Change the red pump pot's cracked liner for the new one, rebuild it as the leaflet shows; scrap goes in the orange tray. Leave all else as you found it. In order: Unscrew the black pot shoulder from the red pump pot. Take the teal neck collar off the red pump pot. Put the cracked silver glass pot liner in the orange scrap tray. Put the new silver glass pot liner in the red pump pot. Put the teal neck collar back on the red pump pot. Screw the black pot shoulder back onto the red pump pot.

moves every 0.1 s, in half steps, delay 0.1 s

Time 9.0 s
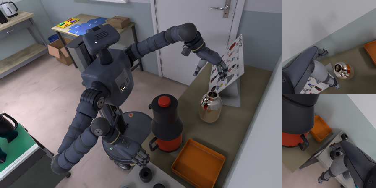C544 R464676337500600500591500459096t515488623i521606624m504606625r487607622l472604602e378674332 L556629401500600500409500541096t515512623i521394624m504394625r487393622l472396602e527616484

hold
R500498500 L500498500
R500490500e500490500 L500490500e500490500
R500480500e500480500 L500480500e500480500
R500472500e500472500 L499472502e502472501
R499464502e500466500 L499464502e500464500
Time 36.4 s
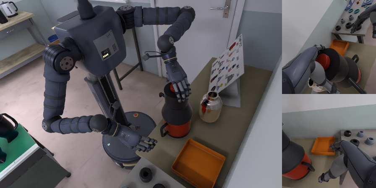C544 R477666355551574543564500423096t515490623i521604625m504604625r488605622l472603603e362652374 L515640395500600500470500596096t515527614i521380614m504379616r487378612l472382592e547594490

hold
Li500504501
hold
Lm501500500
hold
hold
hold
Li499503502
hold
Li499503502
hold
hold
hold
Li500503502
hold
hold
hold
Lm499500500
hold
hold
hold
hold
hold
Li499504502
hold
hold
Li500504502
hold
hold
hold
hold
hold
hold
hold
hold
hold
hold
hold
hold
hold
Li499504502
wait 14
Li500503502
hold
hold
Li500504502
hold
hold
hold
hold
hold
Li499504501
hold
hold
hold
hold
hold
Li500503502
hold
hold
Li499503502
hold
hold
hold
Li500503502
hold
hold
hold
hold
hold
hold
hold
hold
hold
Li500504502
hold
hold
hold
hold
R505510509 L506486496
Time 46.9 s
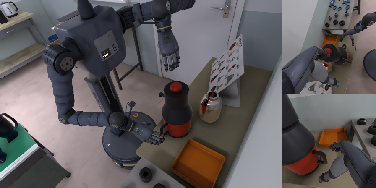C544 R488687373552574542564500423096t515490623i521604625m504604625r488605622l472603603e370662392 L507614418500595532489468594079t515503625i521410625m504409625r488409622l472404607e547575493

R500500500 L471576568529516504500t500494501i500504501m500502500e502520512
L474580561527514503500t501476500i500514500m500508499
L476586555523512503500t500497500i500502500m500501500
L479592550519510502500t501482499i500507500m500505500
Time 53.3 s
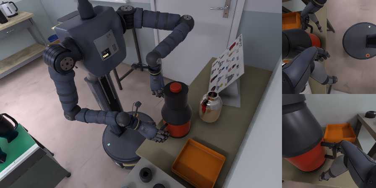C544 R493697381551574543564500423094t515493624i521603625m504601625r488602622l472601604e375664399 L492666435501578563501437578069t514495624i521411625m504410626r487412622l473409608e544603483

Ri501496501 L482498477500492500500
L482500475500492500500r500494499
Ri502493502 L484500476502494501500
L485500474502494501500m500500499r500493498
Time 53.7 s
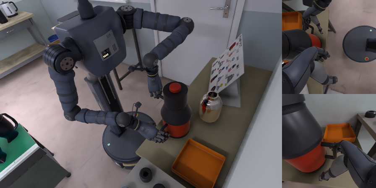C544 R493697381551574543564501423094t515493624i520603625m504601625r488602622l472601604e375664399 L487666431496578562495438578070t515495624i521411625m504411626r488413622l473409608e543604478

Ri502495501 L488500473502492501500
Ri501494501 L488500473500492500500r499493499
Ri501495501 L490500474502492501500r499493499e494496473
L490498474502492501500
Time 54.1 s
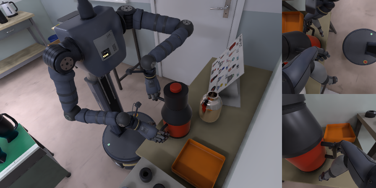C544 R493697381551574543564501423093t515493624i521599625m504601625r488602622l472601604e375664399 L484666427492578562490438578070t515495624i521411625m504411625r488410622l473409608e541605473

L491498475502492501500m500500501
Ri501498501 L490500474500492500500r499497499
R500500504i501499501 L491500476500492500500
Ri500500501 L490498478500492500500r499500500
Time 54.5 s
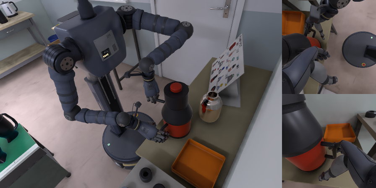C544 R493697381551574543564500423092t515493624i522599626m504601625r488602622l472601604e375664399 L481666423489578562486437576070t515496624i521411625m504411626r487406621l473409608e540605470

L491498481500492500500r500501500
L493500482500492500500r500502501
L496500489m500499499r501502501
Ri500499500 Lr501502501
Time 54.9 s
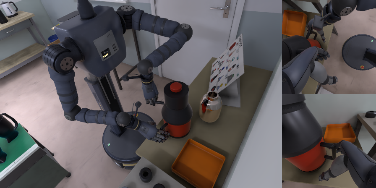C544 R494697381551574543564500423093t515493624i521600626m504601625r488602622l472601604e375664399 L479666419485578561481437575069t515496624i521411625m504411626r487407621l473409608e539606466

L500500500r501502500
Ri500499499
Ri500501499 Lr500501500
Ri500502498 L501500503t500504500i500496500m499494500r500497500l500497499
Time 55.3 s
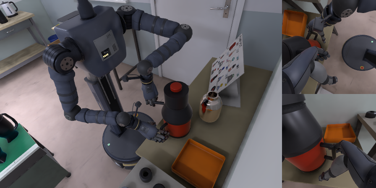C544 R494697381551574543564500423092t515493624i521597627m504601625r488602622l472601604e375664399 L479666418485578561481437575069t515496624i521411625m504411625r488410622l473409608e538606465

Ri500503497 L497494516t500512500i500487500m499484500r500489500l499490496
Ri500505496 L497486532499502502500t500505500i500494500m499492500r500497500l500497499
Ri500506496 L510470537498512504500t501508500i500493500m500491500r500492500l500494497
Ri500503500 L525456537495524507500t501511497i500489496m500490498r500487498l500492496
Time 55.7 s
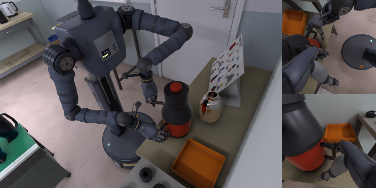C544 R494697382551574543564500423094t515493624i521601623m504601625r488602622l472601604e375664400 L479663423486578561485437576088t515504625i521402626m504400625r488403622l472403606e540605470

Ri500500502 L547440533493536512500t500519493i500480491m500481493r500482495l499481487
L561428531493546517500t500521489i500481489m500483491r500483491l499480485
Ri500498501 L569422528490554518500t500516491i500483489m500487491r500489493
L568424525490558518500t498508495i500489492r500490493
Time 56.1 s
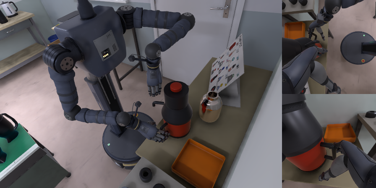C544 R494697382551574543564500423094t515493624i521601625m504601625r488602622l472601604e375664400 L492649430497581559516443580096t515527615i521380616m504380617r488382614l472383593e546596485

L564428513489566519500t500503498i500497497l499497497
L559434495488574523500
L551446478485578524500
L544458464485578524500
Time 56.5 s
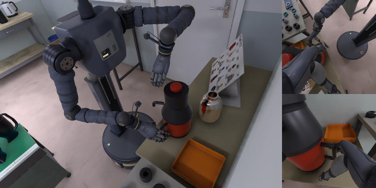C544 R494697382551574543564500423093t515493624i521601625m504601625r488602622l472601604e375664400 L505635429512587548563457564096t515530613i521377613m503377614r488376610l471382591e547592492

L535470454485578524500
L527476447485580524500e493502440
L524482440485580524500e489500430
L521486437485580524500e483498419
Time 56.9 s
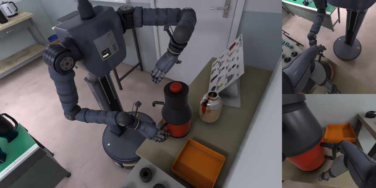C544 R494697382551574543564500423093t515493624i521601625m504601625r488602622l472601604e375664400 L511630419517593531593474527096t515530613i521377613m504377614r488376610l471382591e546593484

L520488434485578524500e481474422
L521488435485578524500e479446423
Re502502501 L521488437486574522500e472438423
L519490441485570520500e467444429
